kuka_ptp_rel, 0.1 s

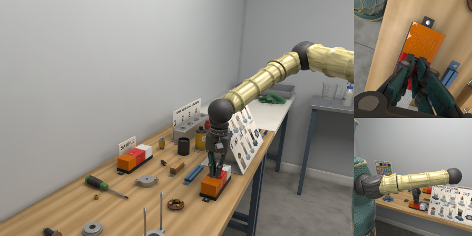R joints 97 57 62 123 81 69 -30, 588 -245 935, 0 0 -100, 99 12 0, 8. Torso joints 772. Camera 284 647 1435, 45 -84 -31, -88 -48 3

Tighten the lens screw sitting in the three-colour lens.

PTP_REL {A1 -0.50, A2 0.27, A3 0.54, A4 0.36, A5 -0.36, A6 0.30, A7 10.83}
GRIP(7.4)
